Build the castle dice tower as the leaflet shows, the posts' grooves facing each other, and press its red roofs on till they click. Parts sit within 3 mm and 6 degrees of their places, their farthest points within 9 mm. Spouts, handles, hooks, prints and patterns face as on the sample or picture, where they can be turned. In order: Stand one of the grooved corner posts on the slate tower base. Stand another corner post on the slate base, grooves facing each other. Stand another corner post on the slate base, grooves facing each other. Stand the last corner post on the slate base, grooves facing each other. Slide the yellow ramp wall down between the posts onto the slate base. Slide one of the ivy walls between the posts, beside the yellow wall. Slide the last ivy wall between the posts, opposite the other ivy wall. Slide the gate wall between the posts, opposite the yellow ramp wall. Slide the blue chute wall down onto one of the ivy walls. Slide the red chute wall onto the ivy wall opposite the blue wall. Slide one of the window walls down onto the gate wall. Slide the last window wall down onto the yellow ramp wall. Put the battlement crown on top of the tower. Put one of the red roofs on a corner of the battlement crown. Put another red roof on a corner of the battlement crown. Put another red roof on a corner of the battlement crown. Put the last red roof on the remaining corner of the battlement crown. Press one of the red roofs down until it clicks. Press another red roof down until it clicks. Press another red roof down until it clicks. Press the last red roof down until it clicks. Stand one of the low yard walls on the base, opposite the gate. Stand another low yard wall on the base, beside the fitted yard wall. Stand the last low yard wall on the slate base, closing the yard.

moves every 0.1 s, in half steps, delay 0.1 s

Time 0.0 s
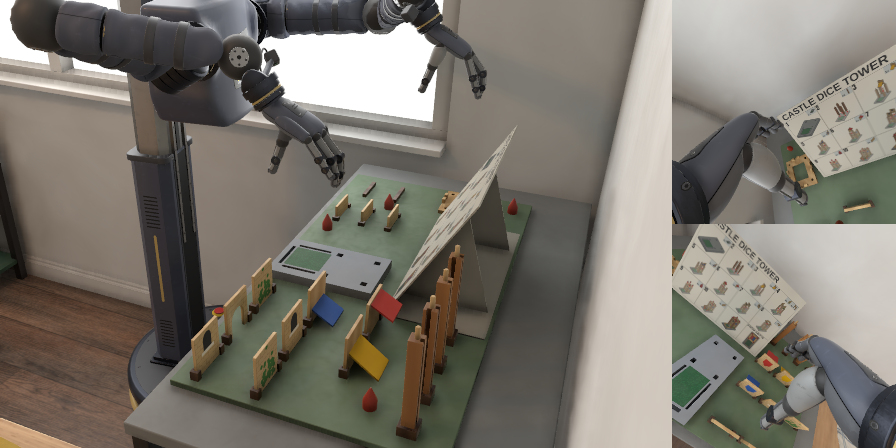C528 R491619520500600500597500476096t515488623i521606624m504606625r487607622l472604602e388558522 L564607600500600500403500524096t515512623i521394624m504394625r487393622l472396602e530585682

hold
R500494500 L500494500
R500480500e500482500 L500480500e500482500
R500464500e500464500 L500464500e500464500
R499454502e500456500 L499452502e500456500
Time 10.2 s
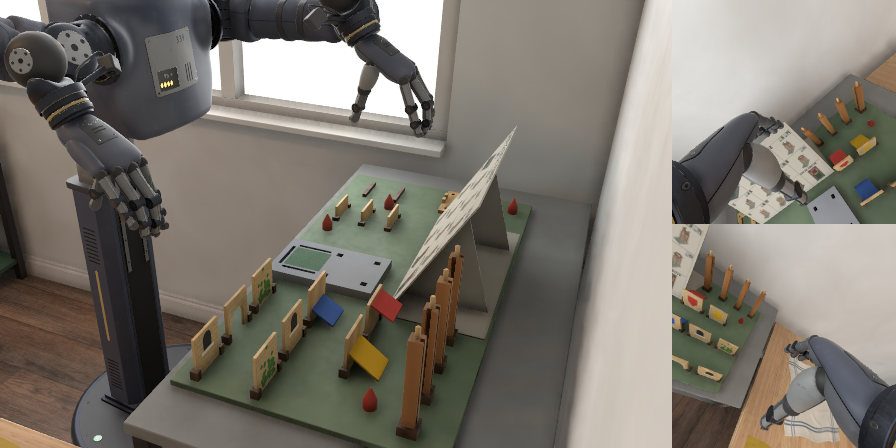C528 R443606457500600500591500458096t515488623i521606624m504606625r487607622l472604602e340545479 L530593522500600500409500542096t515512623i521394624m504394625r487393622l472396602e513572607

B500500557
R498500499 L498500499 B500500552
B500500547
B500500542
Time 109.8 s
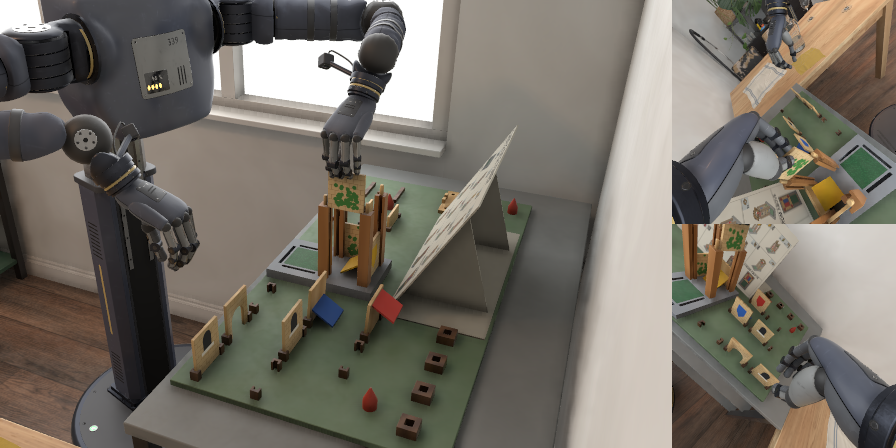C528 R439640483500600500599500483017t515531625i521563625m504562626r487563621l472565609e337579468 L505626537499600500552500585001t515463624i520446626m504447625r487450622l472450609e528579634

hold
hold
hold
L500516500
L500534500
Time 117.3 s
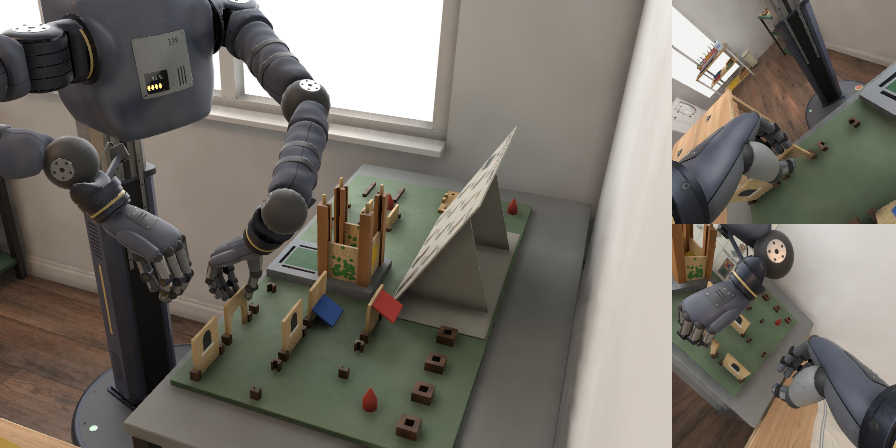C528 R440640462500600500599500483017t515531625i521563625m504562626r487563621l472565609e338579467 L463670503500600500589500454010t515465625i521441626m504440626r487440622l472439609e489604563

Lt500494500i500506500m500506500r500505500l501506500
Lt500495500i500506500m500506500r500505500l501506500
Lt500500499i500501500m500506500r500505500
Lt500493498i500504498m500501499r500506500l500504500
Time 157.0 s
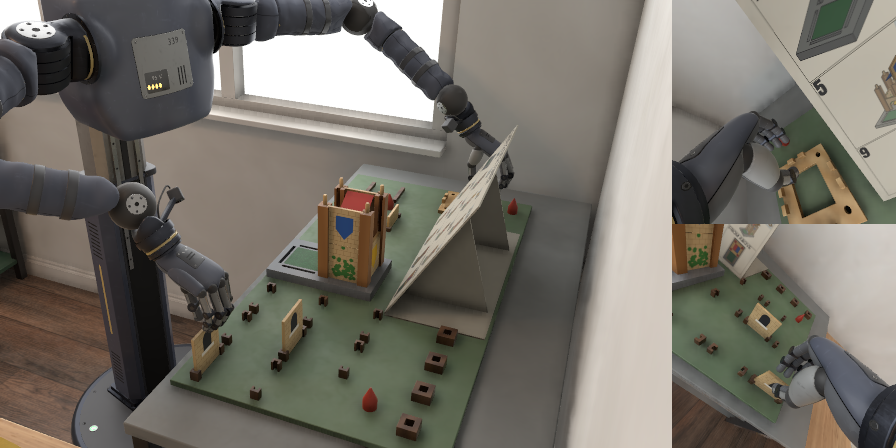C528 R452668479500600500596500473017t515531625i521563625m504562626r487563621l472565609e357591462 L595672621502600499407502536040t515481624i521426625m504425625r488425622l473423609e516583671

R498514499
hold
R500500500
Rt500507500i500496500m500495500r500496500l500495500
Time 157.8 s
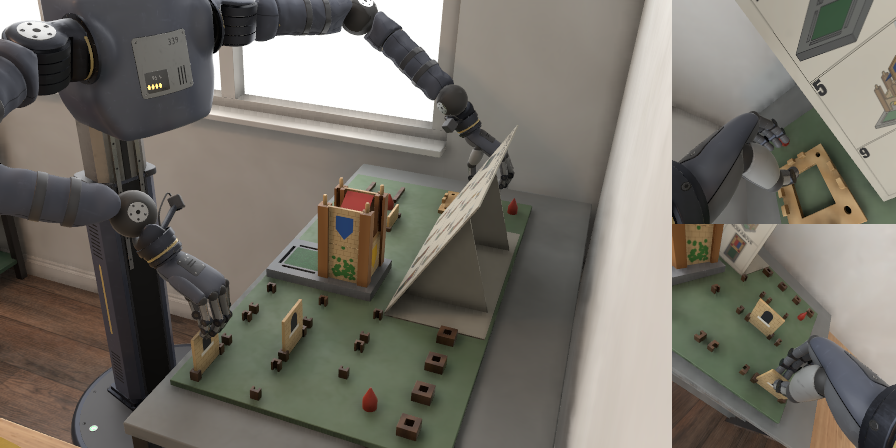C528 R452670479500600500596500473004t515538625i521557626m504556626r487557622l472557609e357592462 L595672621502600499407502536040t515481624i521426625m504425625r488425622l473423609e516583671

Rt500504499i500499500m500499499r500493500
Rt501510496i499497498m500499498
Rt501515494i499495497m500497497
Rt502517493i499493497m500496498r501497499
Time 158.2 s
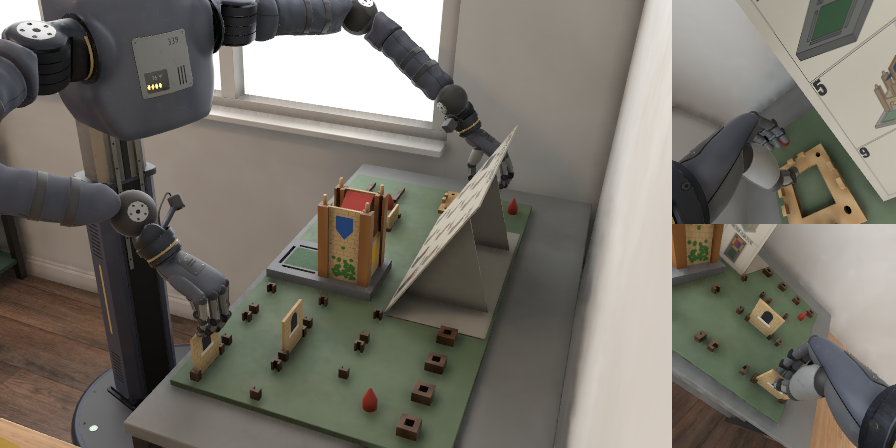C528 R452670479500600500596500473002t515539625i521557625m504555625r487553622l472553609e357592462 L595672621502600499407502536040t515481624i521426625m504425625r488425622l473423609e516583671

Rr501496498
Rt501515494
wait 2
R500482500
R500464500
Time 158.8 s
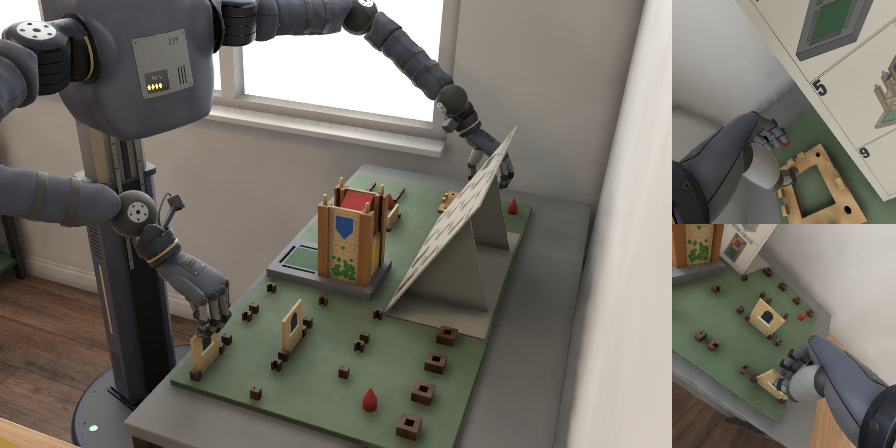C528 R452669479500600500596500473001t515540624i520557625m504555625r487553622l472553609e357591462 L595672621502600499407502536040t515481624i521426625m504425625r488425622l473423609e516583671

R504446508
R511434517
R524434536500500500500e526476492
R538440555501498498500i500491497r500498499
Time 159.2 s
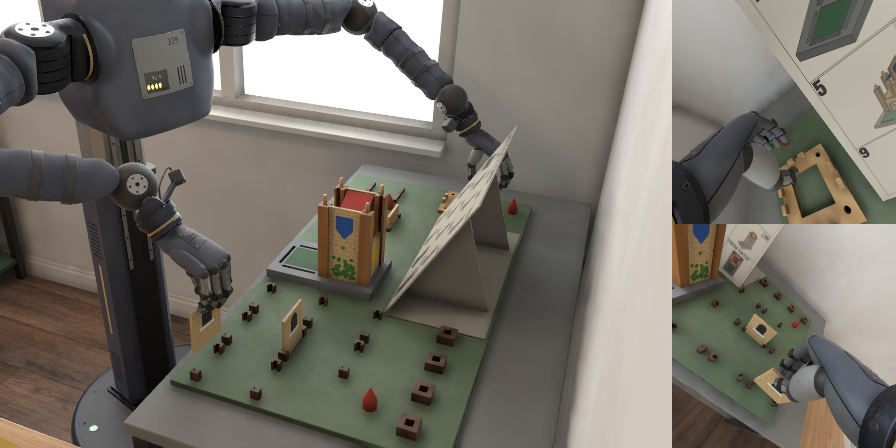C528 R454656483500600500596500473001t516540624i520558625m504555625r487551622l472553609e358586461 L595671621502600499407502536040t515481624i521426625m504425625r488425622l473423609e516583671

R549444567
R553446573500498500500
R553446573
R552446575498496499500e592484498
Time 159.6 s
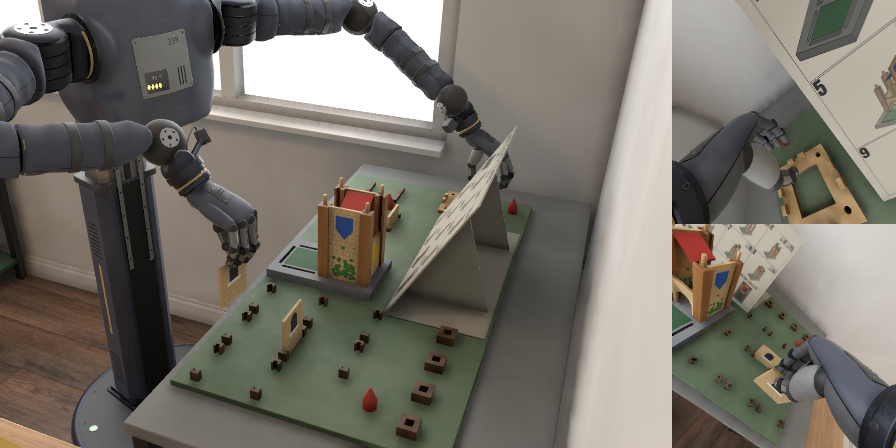C528 R465644499501600500597499475001t516540624i521558625m504555625r487551622l472553609e375585459 L595672621502600499407502536040t515481624i521426625m504425625r488425622l473423609e516583671

R553446573e594478503
R553448573501498498500e595478512
R552448575501498498500t499514495e595476518
R552448575e597474525
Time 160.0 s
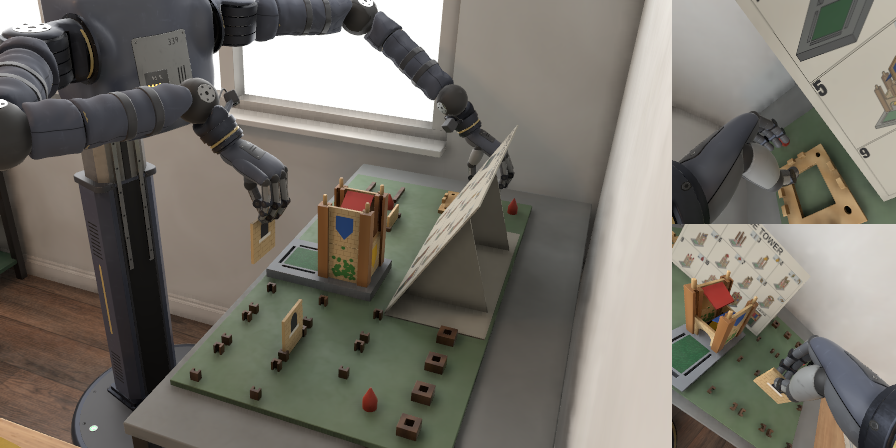C528 R477632516502600499597498477001t515540624i521558625m504555625r487551622l472553609e396580462 L595672621502600499407502536040t515481624i521426625m504425625r488425622l473423609e516583671

R552448575501498498500e594474534
R553448573501496498500e588472539
R553448573e584468544
R552452575499498497500e584468552
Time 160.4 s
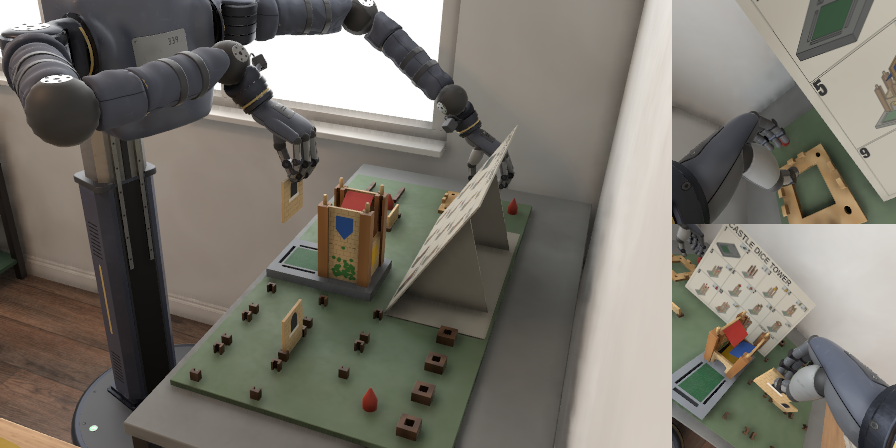C528 R490619535503600499598497479001t515540624i521557625m504555625r487551622l472553609e416573471 L595672621502600499407502536040t515481624i521426625m504425625r488425622l473423609e516583671

R553464580e583476560
R555480580501496498500e577486565
R550500570
R540518556501498498500
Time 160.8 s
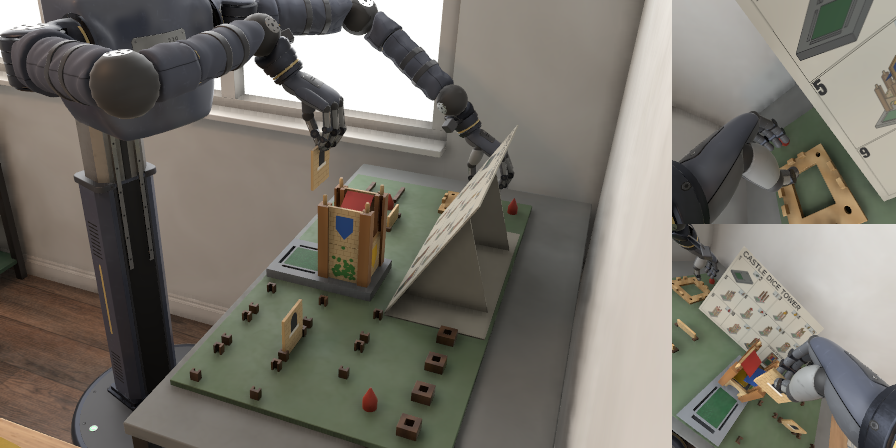C528 R500616550503600499598496481001t515540624i521557625m504555625r487551622l472553609e433570484 L595672621502600499407502536040t515481624i521426625m504425625r488425622l473423609e516584671

R521526531 L499498497
R506526508
R499516497
hold
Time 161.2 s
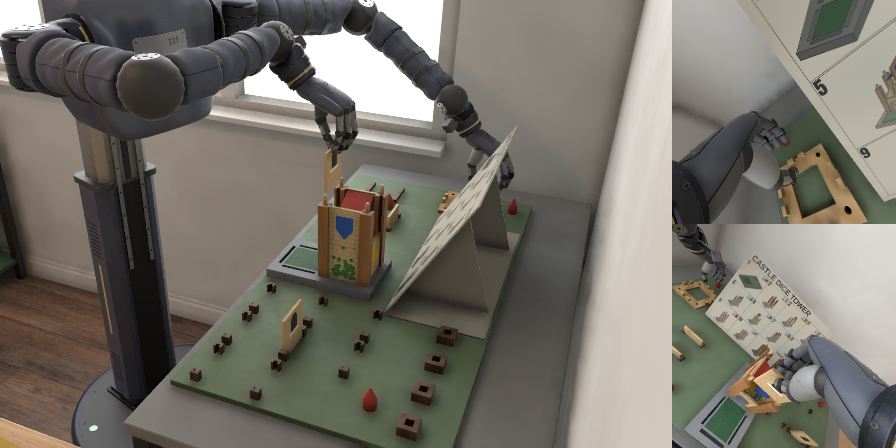C528 R503621554504600499598496481001t515540624i521557625m504555625r487551622l472553609e436573488 L595672621502600499407502536040t515481624i521426625m504425625r488425622l473423609e516584671

hold
R500500500
hold
hold
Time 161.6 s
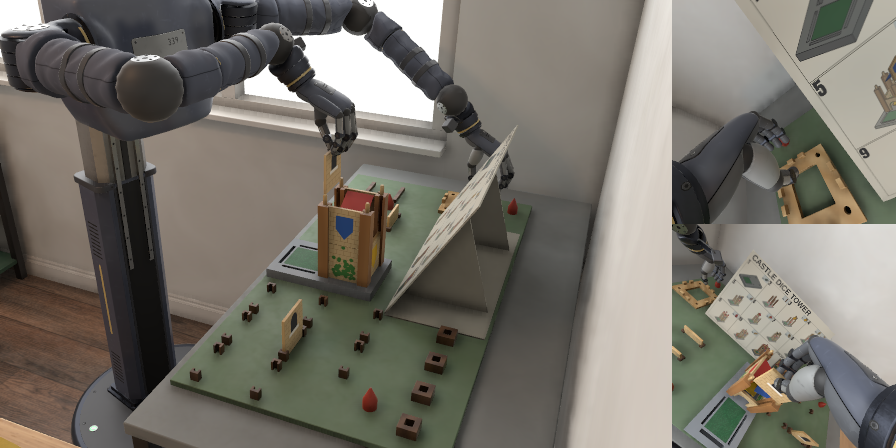C528 R503621554504600499598496481001t515540624i521557625m504555625r487551622l472553609e436573488 L595672621502600499407502536040t515481624i521426625m504425625r488425622l473423609e516584671

hold
hold
R500508500
R500516500500498500500
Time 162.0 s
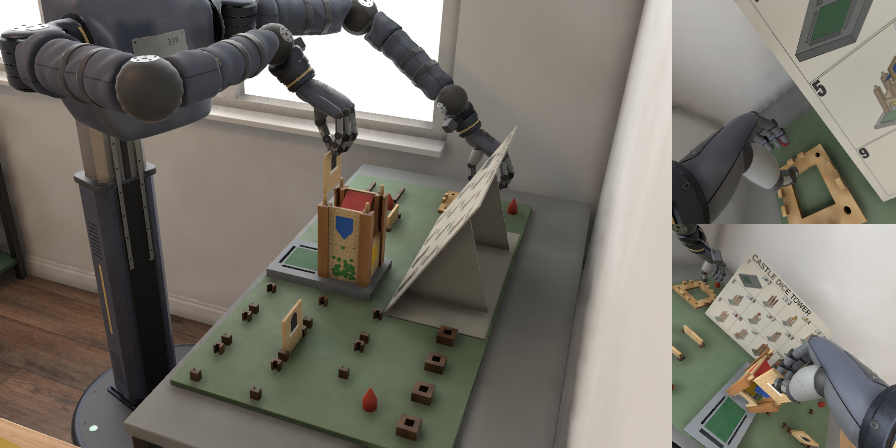C528 R503621554504600499598496481001t515540624i521557625m504555625r487551622l472553609e436574488 L595672621502600499407502536040t515481624i521426625m504425625r488425622l473423609e516584671

R500516500
R501514498
R500510500
R498506499t498514495r501497499
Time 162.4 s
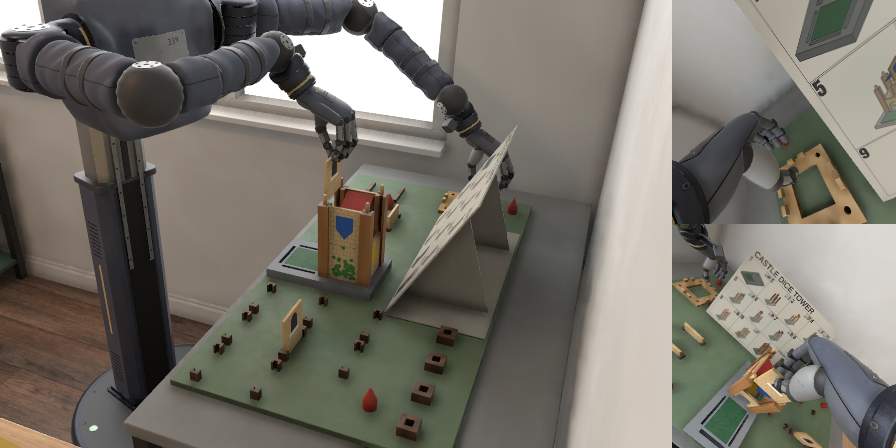C528 R504625554504600499598496482001t515540624i521557625m504555625r487551622l472553609e436576488 L595672621502600499407502536040t515481624i521426625m504425625r488425622l473423609e516584671

R498504499
R500504500
R500504500
R500504500
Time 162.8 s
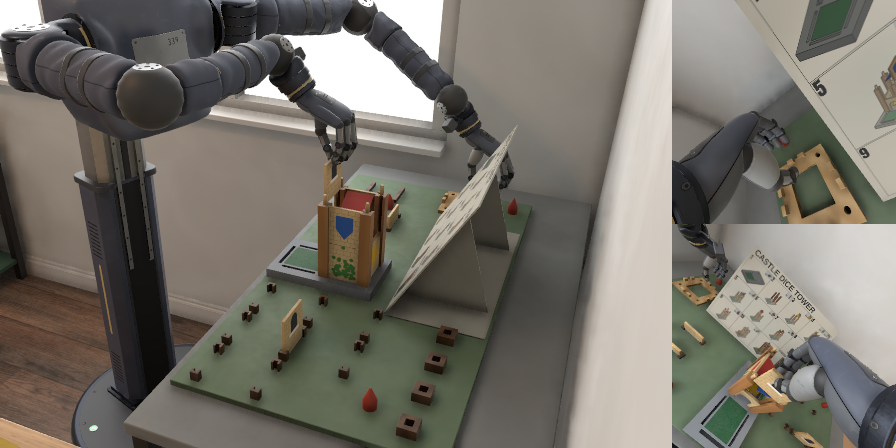C528 R504626554504600499598496482001t515540624i521557625m504555625r488551622l472553609e436576488 L595672621502600499407502536040t515481624i521426625m504425625r488425622l473423609e516584671

R500504500
hold
R498502499
hold
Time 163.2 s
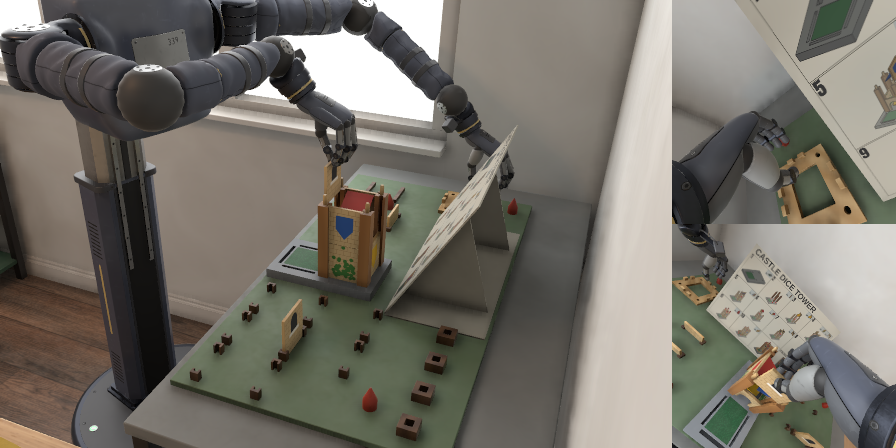C528 R504626554504600499598496482001t515540624i521557625m504555625r488551622l472553609e436577488 L595672621502600499407502536040t515481624i521426625m504425625r488425622l473423609e516584671

hold
hold
R500514500
R500532500e500512500
R500546500e501520503
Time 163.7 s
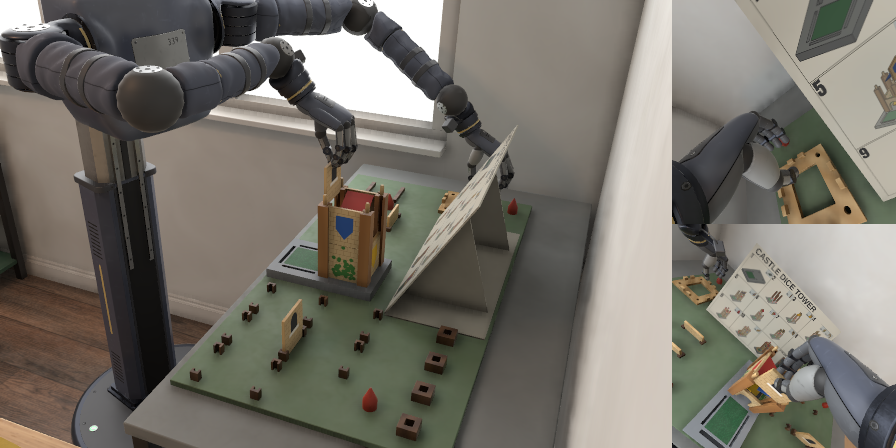C528 R504629554504600499598496482001t515540624i521557625m504555625r488551622l472553609e436578488 L595672621502600499407502536040t515481624i521426625m504425625r488425622l473423609e516584671

R500554500e501526503
R500556500
R500552500
R500538500498500499500
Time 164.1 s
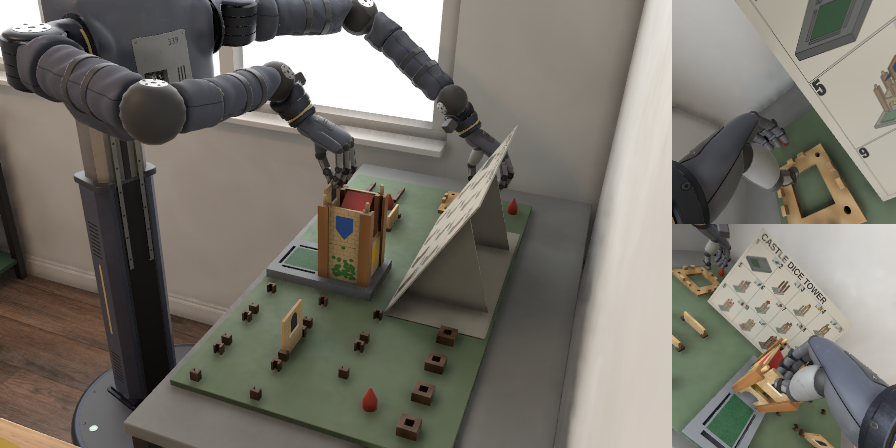C528 R504640554504600499598496482001t515540624i521557625m504555625r488551622l472553609e436585488 L595672621502600499407502536040t515481624i521426625m504425625r488425622l473423609e516584671

R497526501t499510497i500493498m500498500
R499512502t499504499i500498499m500499500r500499500
Rt500499500i500501500m500501500r500501500l500501500
Rt500498500i500502500m500502500r500502500l500503500
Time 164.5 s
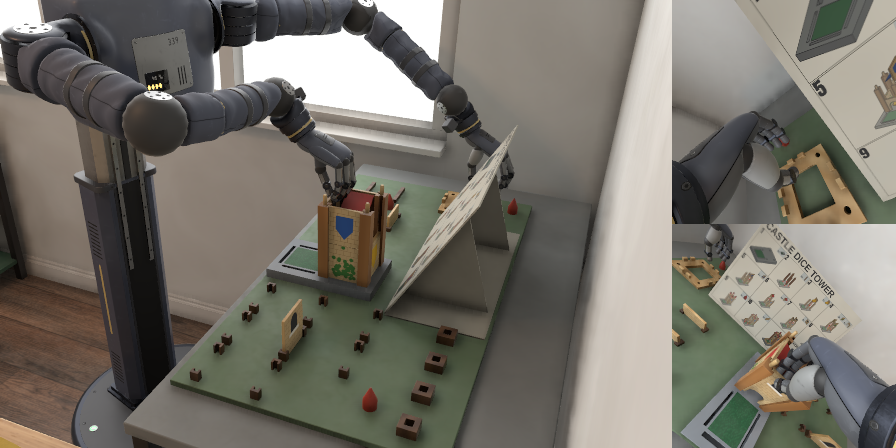C528 R504645554504600499598496482003t515539625i521557625m504555626r487551622l472553609e437587489 L595672621502600499407502536040t515481624i521426625m504425625r488425622l473423609e516584671

Rt500497500i500503500m500504500r500504500l500504500
Rt500496500i500504500m500505500r500505500l500505500
Rt500494500i500506500m500505500r500508499l500506500
Rr500508500l500507500
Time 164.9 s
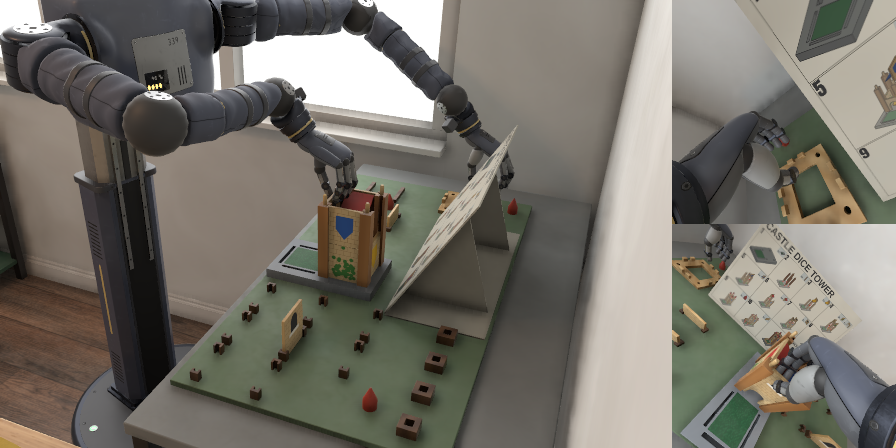C528 R504645554504600499598496482013t515534625i521562625m504560626r487557622l472559609e437587489 L595672621502600499407502536040t515481624i521426625m504425625r488425622l473423609e516584671

Rm500502500l500506500
Ri500501500
hold
hold
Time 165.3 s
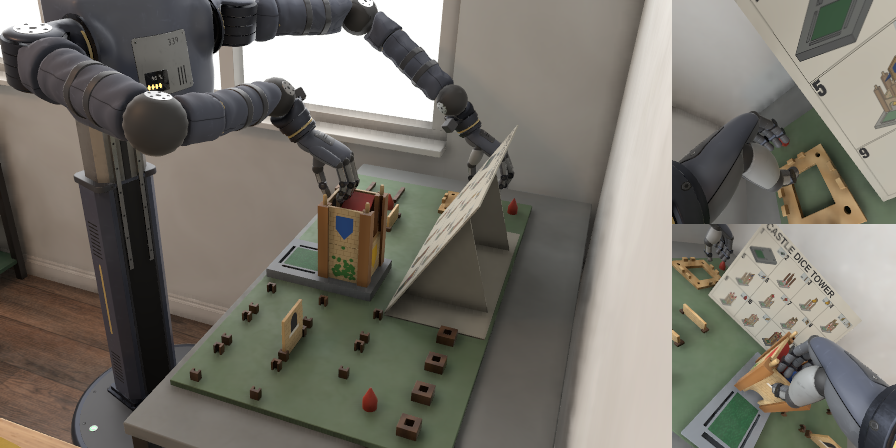C528 R504645554504600499598496482017t515531625i521564625m504562626r487563622l472565609e437587489 L595672621502600499407502536040t515481624i521426625m504425625r488425622l473423609e516584671

R498482499
R499464497
R498446493i500498500
R495438484e489460483
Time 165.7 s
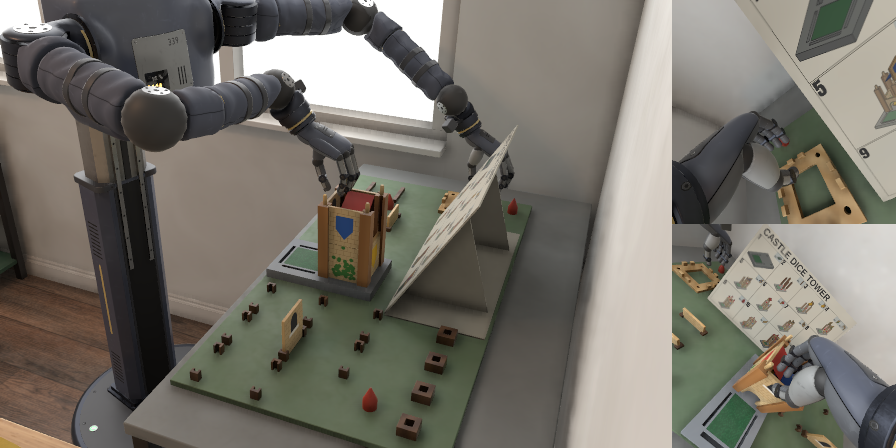C528 R504638553504600499598496482018t515531625i521564625m504562626r487563622l472565609e436583488 L595672621502600499407502536040t515481624i521426625m504425625r488425622l473423609e516584671

R487456453501502503500i500498500e468466464
R477486420e446488448
R472512404501504503500e434502441
R471532401e430512446
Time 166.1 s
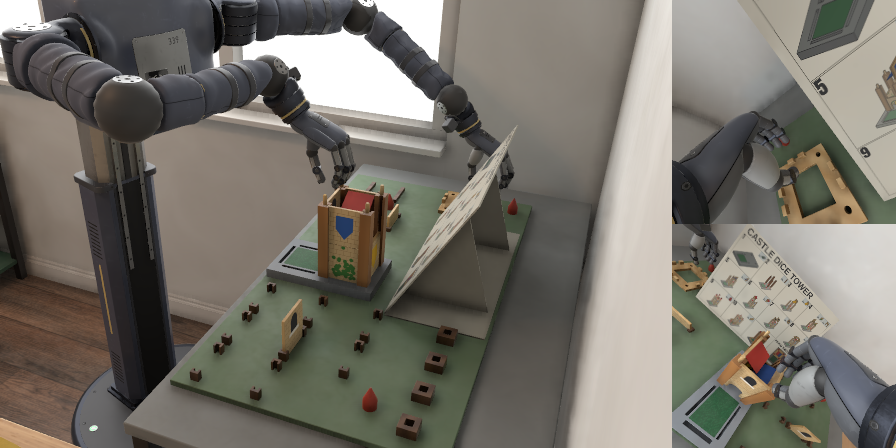C528 R499635535503600499598497480017t515531625i521563625m504562626r487563622l472565609e426579478 L595672621502600499407502536040t515481624i521426625m504425625r488425622l473423609e516584671

R473544406499504502500
R476552411499504502500
R475556413501504503500
R476558411502504501500e436520472
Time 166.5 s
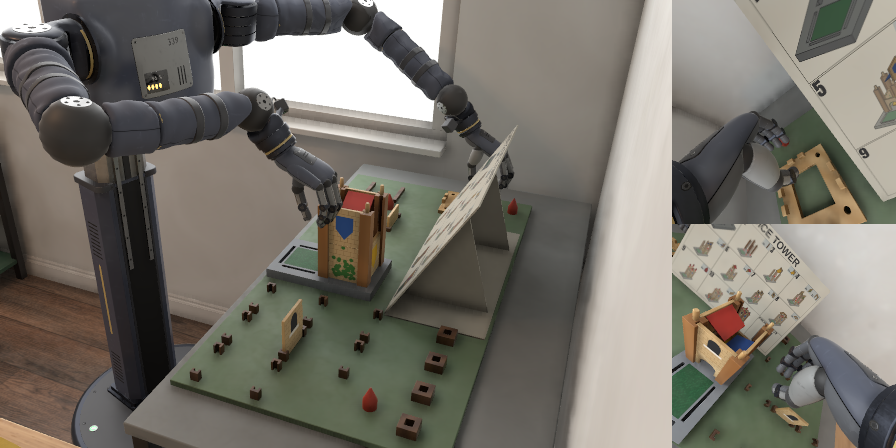C528 R494645518501600499597499477017t515531625i521563625m504562626r487563622l472565609e410585468 L595672621502600499407502536040t515481624i521426625m504425625r488425622l473423609e516584671

R476556411500504500500
R474556415499504502500
R478554423501504503500
R480550434
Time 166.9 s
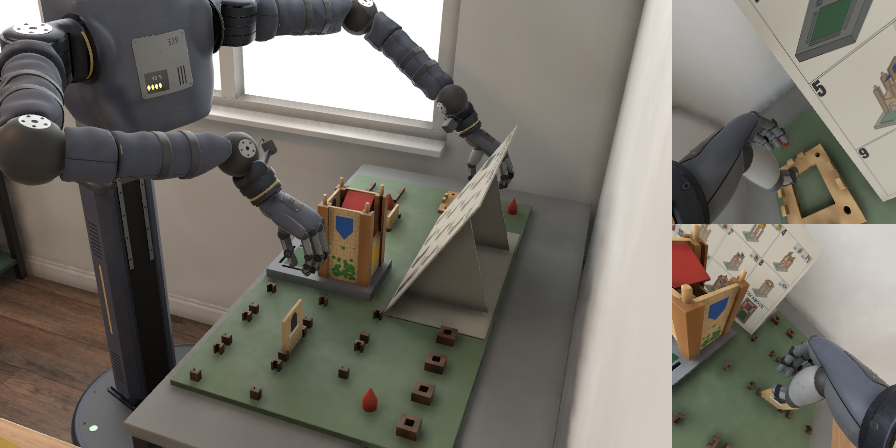C528 R488659497500600500597500474017t515531625i521563625m504562626r487563622l472565609e398589464 L595672621502600499407502536040t515481624i521426625m504425625r488425622l473423609e516584671

R488540456500502500500
R493528477
R498514493
hold
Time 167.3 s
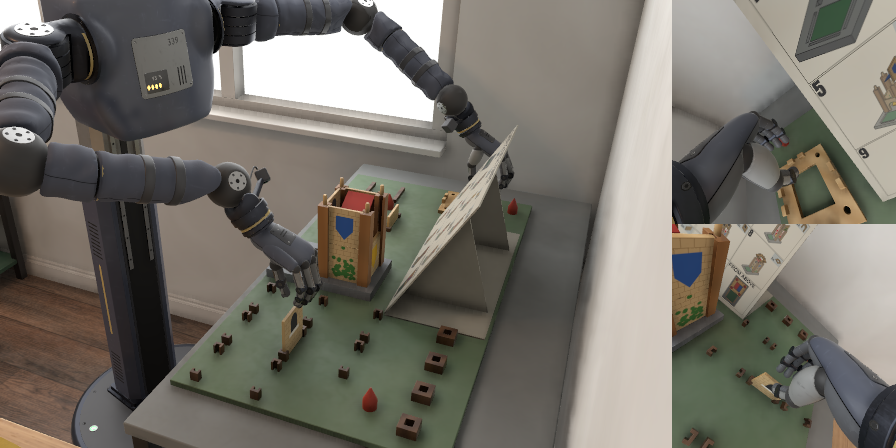C528 R487664492500600500596500474017t515531625i521563625m504562626r487563622l472565609e394592463 L595672621502600499407502536040t515481624i521426625m504425625r488425622l473423609e516584671

hold
R500498500
hold
hold
R500514500
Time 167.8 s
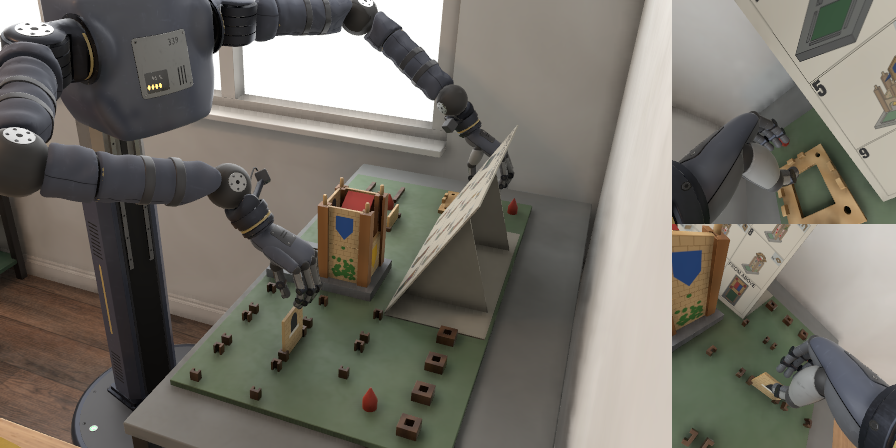C528 R487664492500600500596500474017t515531625i521563625m504562626r487563622l472565609e394592463 L595672621502600499407502536040t515481624i521426625m504425625r488425622l473423609e516584671

R500526500500502500500e505512504
R498530499e505512504
R498526499e503510503
R499514502
